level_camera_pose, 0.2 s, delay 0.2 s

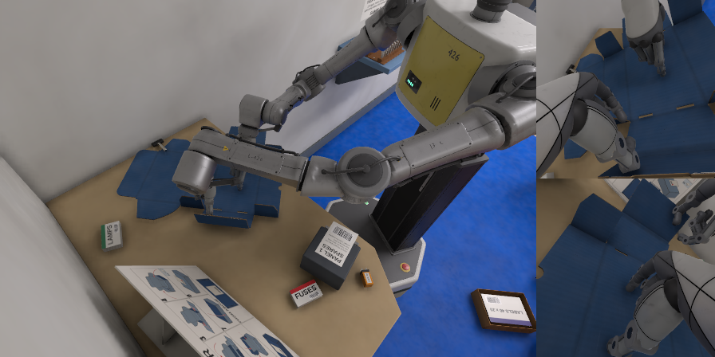R -44 796 665, 0 100 0, -35 0 -94, 50, tips 11 6 134, 16 97 135, 7 47 80, -11 44 71. L -136 721 499, 5 99 -17, 23 -17 -96, 13, tips 16 -30 122, 18 -72 124, 6 -47 80, -11 -43 71. Base. Camera 814, 3 77 64, 100 -4 0
R489699416500600500465500406050t500500500i500500500m500500500r500500500 L466680375505599483523483404013t500500500i500500500m500500500r500500500 B500500500

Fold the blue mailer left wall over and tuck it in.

R488697416501600500465500406049i501500501 L475679382495598482516483403013
